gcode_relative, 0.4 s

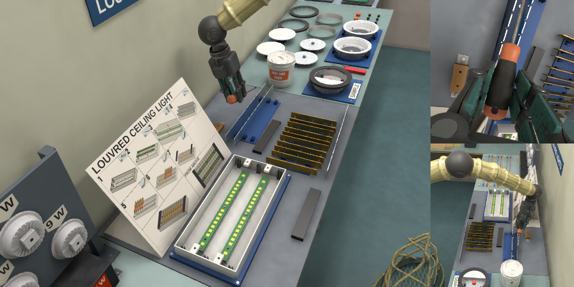R 847 -212 139, -26 -5 -97, -96 12 25, 32. Camera 515 742 812, 31 -69 -66, -94 -34 -8

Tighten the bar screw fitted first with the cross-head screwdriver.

G91 G1 X-26.5 Y90.1 Z34.8 A17.6 B4.5 C7.4 S0.5
